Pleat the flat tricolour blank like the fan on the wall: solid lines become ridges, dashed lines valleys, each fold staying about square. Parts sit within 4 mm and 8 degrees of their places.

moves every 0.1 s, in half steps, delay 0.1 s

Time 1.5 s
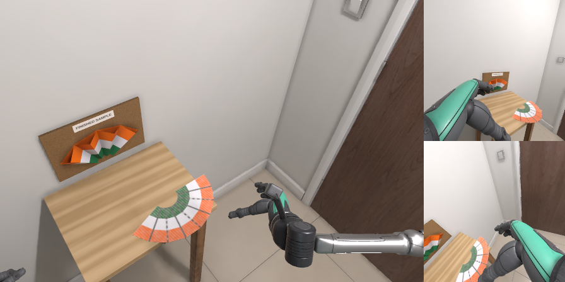C547 R533667361436565542562510578096t515488623i521606624m504606625r487607622l472604602e631643319 L422674300555560558543539419096t515512623i521394624m504394625r487393622l472396602e436725217

hold
R502492499e502488493 L501492497e497490492
R503476497e504464482 L501474497e496470478
R502454495503500501500e504434471 L502454495503500501500e497446467
R502442493e503418467 L502442495e496432465
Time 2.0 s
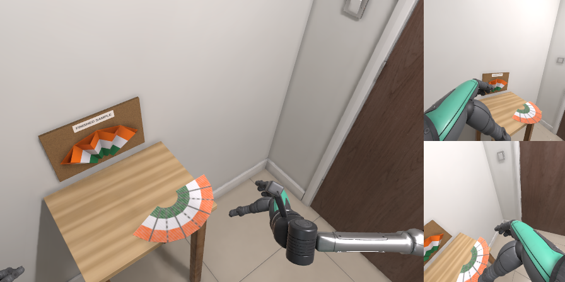C547 R533664361436565542562510578096t515488623i521606624m504606625r487607622l472604602e632641317 L422670300555560558543539419096t515512623i521394624m504394625r487393622l472396602e436723216

R503444497e500418470 L503444497e498432471
R500452500e500426477 L500450500e500436477
R499460503e498430482 L497460503e503442480
R497468503e496432484 L497470503e507446478
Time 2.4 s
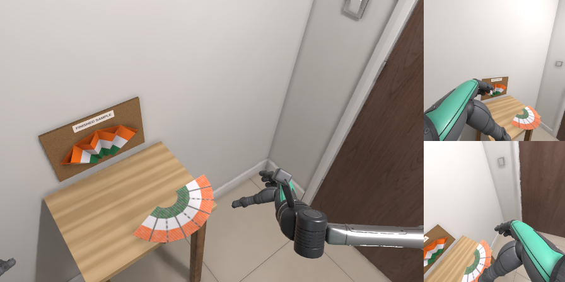C547 R533653360436564542562510578096t515488623i521606624m504606625r487607622l472604602e632625311 L422659299555560558542540419096t515512623i521394624m504394625r487393622l472396602e435709210

R497478503497500499500e493438488 L497482503497500499500e509456478
R499492503e495462493 L498494501e505474483
hold
hold
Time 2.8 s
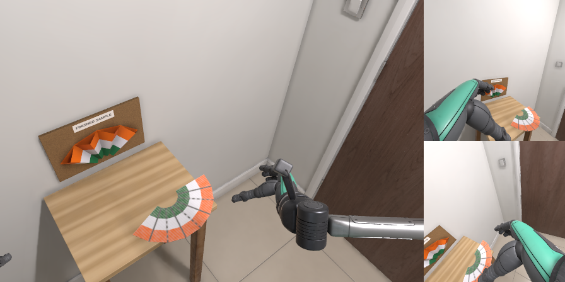C547 R533649361436565542562510578096t515488623i521606624m504606625r487607622l472604602e631613309 L422656300556560558542539418096t515512623i521394624m504394625r487393622l472396602e436700206

hold
L500496500
hold
B500498501
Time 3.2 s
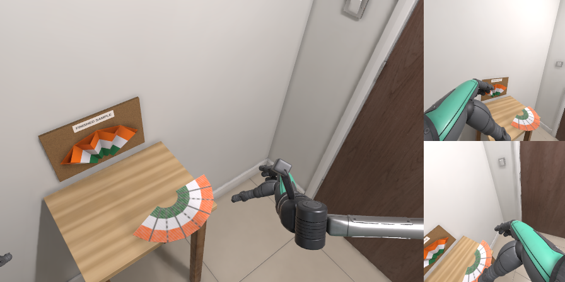C547 R533649361436565542562510578096t515488623i521606624m504606625r487607622l472604602e631614309 L422656300556560558542539418096t515512623i521394624m504394625r487393622l472396602e436700206

B500492504
B501485507
B502477511
B503471514
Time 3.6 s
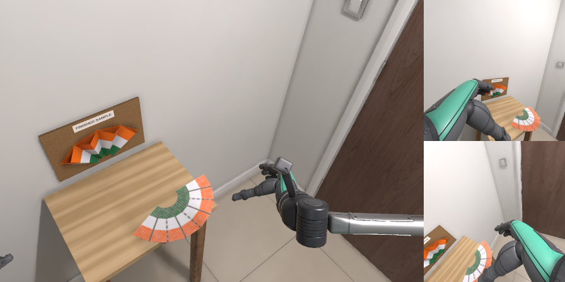C547 R534649363436565541561510579096t515488623i521606624m504606625r487607622l472604602e632614311 L423656300555560558544539419096t515512623i521394624m504394625r487393622l472396602e438700206

B503464517
B503458520
B504452523
B505447526
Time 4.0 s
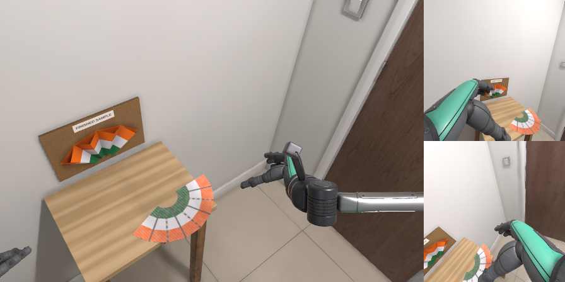C547 R538649372434565538557510582096t515488623i521606624m504606625r487607622l472604602e639614324 L431656305552560561548539421096t515512623i521394624m504394625r487393622l472396602e450700211

B506442527
B506438529
B506435531
R501500502 B506433533
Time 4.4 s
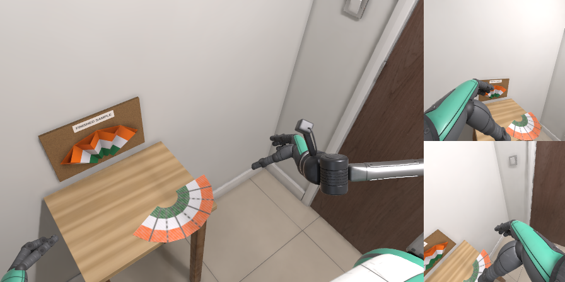C547 R545649388431565532550510586096t515488623i521606624m504606625r487607622l472604602e648614347 L443656312547560565554539425096t515512623i521394624m504394625r487393622l472396602e468700219

B507430534
B507429534
B507428534
B507428534
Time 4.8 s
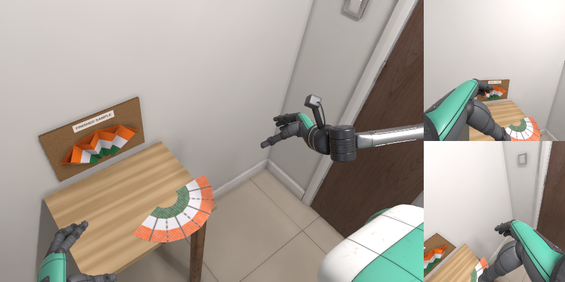C547 R550649406428565526542510590096t515488623i521606624m504606625r487607622l472604602e656613375 L456656321541560569560539430096t515512623i521394624m504394625r487393622l472396602e489700231

B508428534
B507430534
B507433532
B506436531
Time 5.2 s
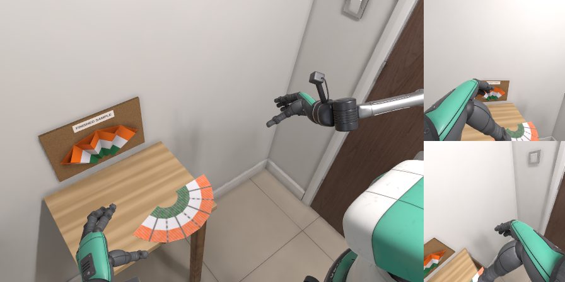C547 R554649426426565519533511594096t515488623i521606624m504606625r487607622l472604602e663613405 L468656333534560572567539436096t515512623i521394624m504394625r487393622l472396602e510700246

B506440529
B505444527
B504449524
B504454522
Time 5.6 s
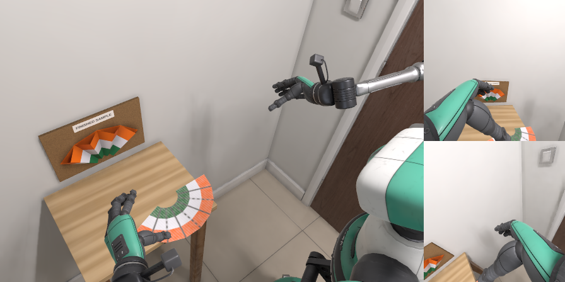C547 R556649443425565513526511596096t515488623i521606624m504606625r487607622l472604602e666613431 L478656343528560575571539442096t515512623i521394624m504394625r487393622l472396602e527700260

B503460520
B503466517
B502473513
B502480509
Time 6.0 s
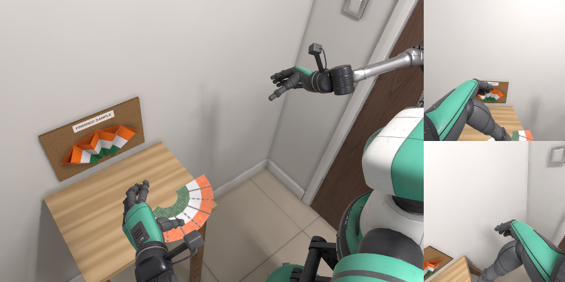C547 R556649453424565509521511597096t515488623i521606624m504606625r487607622l472604602e667614448 L484656350524560576574539446096t515512623i521394624m504394625r487393622l472396602e537700270

B501487506
hold
hold
hold
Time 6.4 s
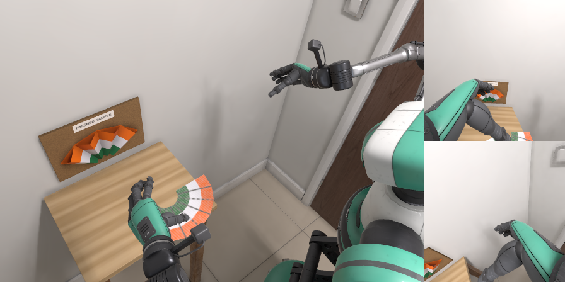C547 R556649457424565508519511598096t515488623i521606624m504606625r487607622l472604602e667614455 L485656352523560577575539447096t515512623i521394624m504394625r487393622l472396602e541700274

hold
hold
hold
hold
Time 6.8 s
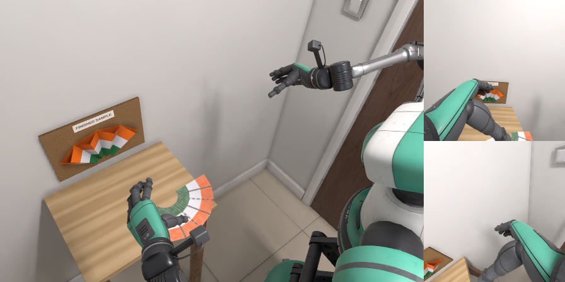C547 R556649456424565508519510598096t515488623i521606624m504606625r487607622l472604602e667613455 L485656351523560577575539447096t515512623i521394624m504394625r487393622l472396602e541700274

Ri501500500r500494501l500499500
Ri502500500m501500500r500467498l502482507
Rm502500500r502439474l505451500
Ri502500500m502500500r502445453l507438474
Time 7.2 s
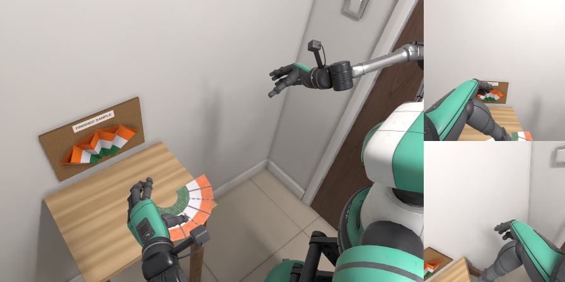C547 R556649456424565508519510598096t515488623i522605624m505606625r487584622l473593607e667613455 L485656351523560577575539447096t515512623i521394624m504394625r487393622l472396602e541700274

Rr504471452l505457454
Rr502493474l503486462
Rr500499492l501500481
Rr500500495l501501493
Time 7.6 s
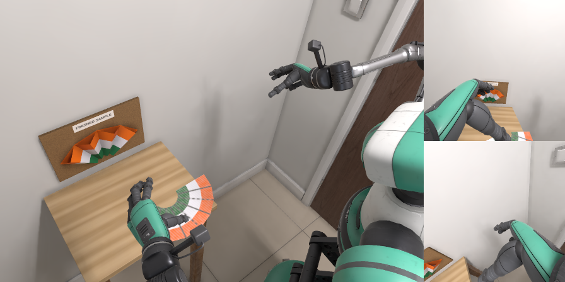C547 R556649456424565508519510598096t515488623i524605624m506606625r490540571l478539565e667613455 L485656351523560577575539447096t515512623i521394624m504394625r487393622l472396602e541700274

Rr500501495
Rr500500498 Li501500500r500507501l500501500
Rr500500499 Li502500500m501500500r500533498l502518507
Lm502500500r502561474l505549500
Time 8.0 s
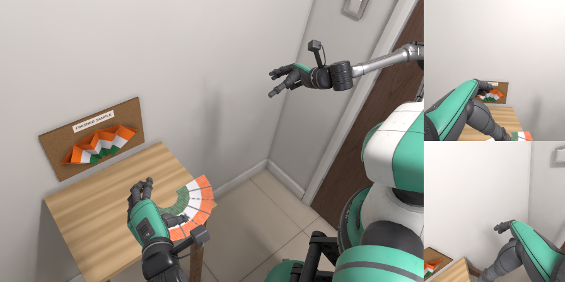C547 R556649456424565508519510598096t515488623i524605624m506606625r490540567l479539560e667613455 L485656351523560577575539447096t515512623i522395624m504394625r487398622l472397603e541700274

Li502500500r502554453l507562474
Lr504530452l505543455
Lr502507473l503514462
Lr500501491l501500480
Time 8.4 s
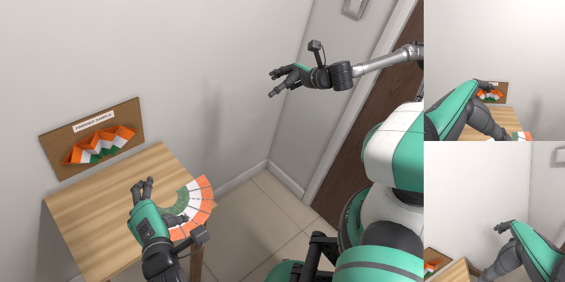C547 R556649456424565508519510598096t515488623i524605624m506606625r490540567l479539560e667613455 L485656351523560577575539447096t515512623i524395624m506394625r490460574l478462572e541700274

Lr500499495
R497508499t500505501i500492501m500495500 L502508499t500495501i500508501m500505500l500500496
R490524497t500510501i500486501m500489500 L506526498t500490501i500514501m500511500
R487532498t500511501i500486500m500488500 L508534499t500489501i500514500m500512500r500500499
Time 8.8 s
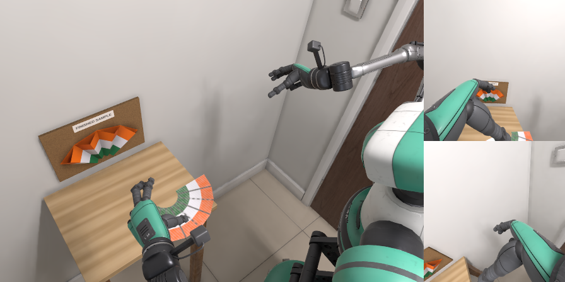C547 R556650456424565508519511598096t515491624i524600625m506603625r490540567l479539560e667613455 L485657351523560577575539447096t515509624i524400625m506397625r490460567l479461560e541701274

R491520499t500513500i500489500m500488500 L506522500t500487500i500511500m500512500
R497506499t500512500i500488500m500488500 L502506499t500488500i500512500m500512500
Rt500512500i500487500m500488500 Lt500488500i500513500m500512500
Rt500513500i500490500m500488500 Lt500487500i500510500m500512500
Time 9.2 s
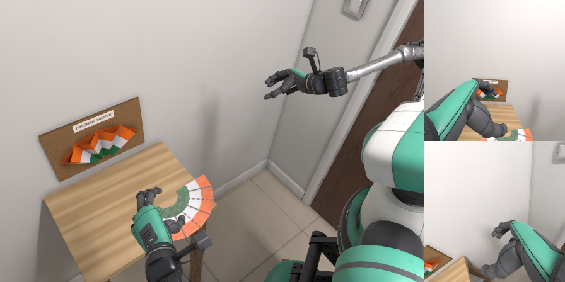C547 R554654456424565508519510598064t515507624i524583625m506587625r490540567l479539560e664612455 L486661351523560577575539447063t515494624i524417625m506413625r490460566l478461559e544703273

Rt500510500m500493500 Lt500490500m500506500
Rt500503500m500495500 Lt500497500m500505500
Rt500502500m500496500 Lt500498500i500501500m500504500
Rt500502500i500497500r500500499 Lt500497500i500503500m500503500
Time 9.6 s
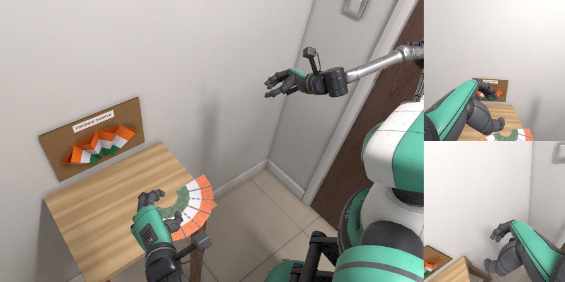C547 R554654456424565508519510598045t515516624i524576625m506577625r490540567l479539560e664612455 L486661351523560577575539447045t515484624i524424625m506422625r490460566l478461559e544703273

Rt500501500i500499500 L498498501t500499500i500501500
Rt500504500i500498500m500498500 L494496502499496503500t500496500i500502500m500503500
Rt500501500i500501500m501500500 L487494505499490504500t500499500i500499500m501500500
Rm500501500 L481492507500484506500t499500500
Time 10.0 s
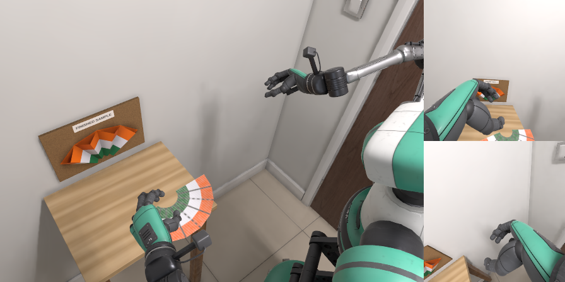C547 R554654456424565508519510598040t515519624i524574625m506574625r490540566l479539560e664612455 L485661351521560577576540448039t515481624i524427625m506426625r490460566l478461559e544703273

Rm500501500 L474488511500478511500t500501500
L471482513501474515500i500499500e497494492
L466474512503470520500e497490491
L464464511505468526500e497490491
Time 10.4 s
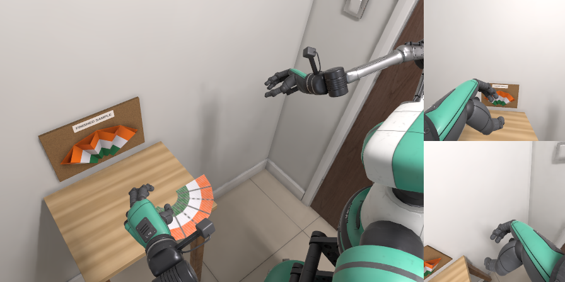C547 R554654456424565508519510598041t515519624i524575625m506575625r490540566l479539560e664612455 L479658354505561579580546460041t515481624i524425625m507425625r490460566l478461559e543703273

L465452510507468531500e497490492
L474442511508468540500e497490492
L483430511511470547500e497490491
L495420510512472555500e498490490
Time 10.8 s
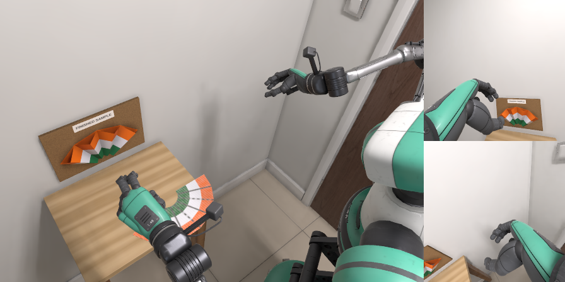C547 R554654456424565508519510598041t515519624i524575625m506575625r490540566l479539560e664612455 L471648356473554579573565480041t515481624i524425625m507425625r490460566l478461559e543700271

L508412510511476564500e498490488
L525406510507482576500e500488487
L537408508498484588500e501490485
L550416507489484598500e503490484
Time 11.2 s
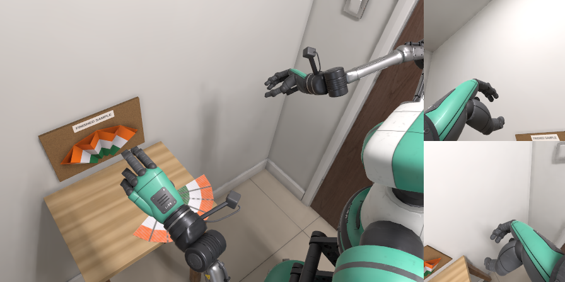C547 R554654456424565508519510598041t515519624i524575625m506575625r490540566l479539560e664612455 L473629357441529576538592494041t515481624i524425625m507425625r490460566l478461559e542698268

L558432509479484606500e505490483
L562454513467480614500e506490481
L563480515456476620500e508490480
L559512523446474622500e510490479
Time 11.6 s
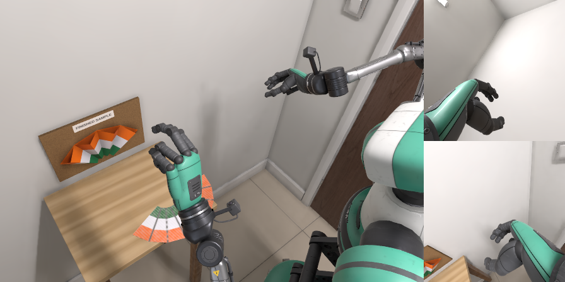C547 R554654456424565508519510598041t515519624i524575625m506575625r490540566l479539560e664612455 L484615359425489565467592478041t515481624i524425625m507425625r490460566l478461559e543695265

L552538526443476623500e510490479
L544566529436478621500e507488478
L536594527434484616500e507488478
L525614523431490608500e507486478
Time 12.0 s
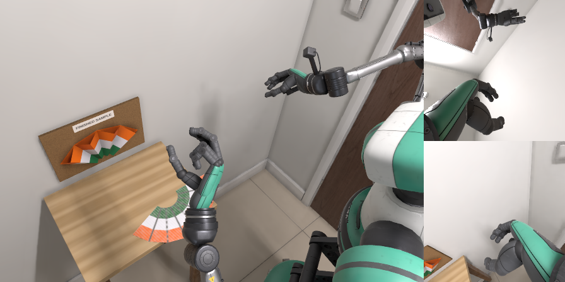C547 R554654456424565508519510598041t515519624i524575625m506575625r490540566l479539560e664612455 L495623364438455565422524442041t515481624i524425625m507425625r490460566l478461559e545693261

L513628512429496598500e508484480
L502638499428500588500e508484482
L495640485429506579500e506484483
L488638472429510568500e505484483
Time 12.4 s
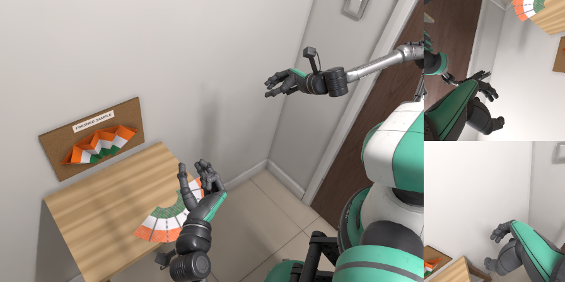C547 R554654456424565508519510598041t515519624i524575625m506575625r490540566l479539560e664612455 L498649367467459585435445448041t515481624i524425625m507425625r490460566l478461559e546691257

L484628461433512556500e503486486
L483614453438512546500e502488489
L483598449443512538500e503490490
L483584449451510529500e502490493
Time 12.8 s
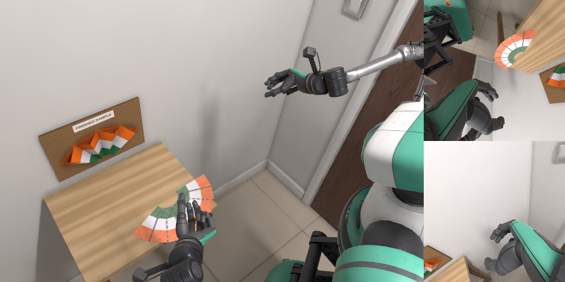C547 R554654456424565508519510598041t515519624i524575625m506575625r490540566l479539560e664612455 L496675360485490598461409485041t515481624i524425625m507425625r490460566l478461559e548689254

L485564452459510521500e500490494
L489550459467508514500e499492496
L493534469476506511500e499496498
L496520482485502505500e499496498
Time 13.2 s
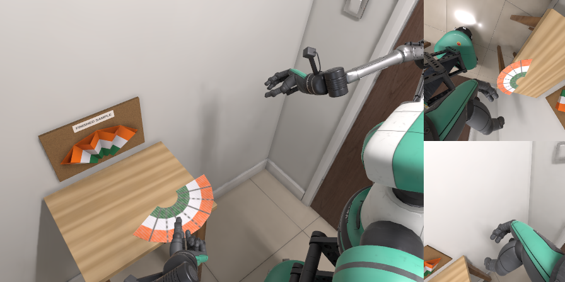C547 R554654456424565508519510598041t515519624i524575625m506575625r490540566l479539560e664612455 L493689351491515598475404512041t515481624i524425625m507425625r490460566l478461559e548688252

L497508492492500503500e498498501
L499502498
L500498500
hold
